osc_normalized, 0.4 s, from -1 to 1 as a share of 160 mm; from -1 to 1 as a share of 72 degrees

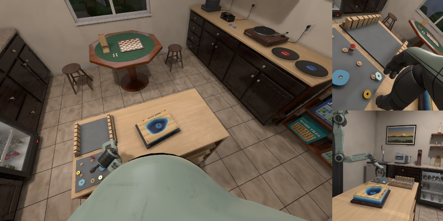R 420 305 99, 1 -1 -100, 92 39 0, 57, tips 20 18 149, 31 94 150, 8 93 150, -13 49 79. Base. Camera 103 -11 954, 59 -9 -80, -15 -99 0

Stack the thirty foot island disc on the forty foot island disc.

[-0.271, 0.436, -0.125, 0.003, -0.001, -0.011, 0.01, 0.000, 0.000, 0.000, 0.000, 0.000, 0.000, 0.000, 0.000, 0.000, 0.000, 0.000, 0.000, 0.000, 0.000, 0.000]
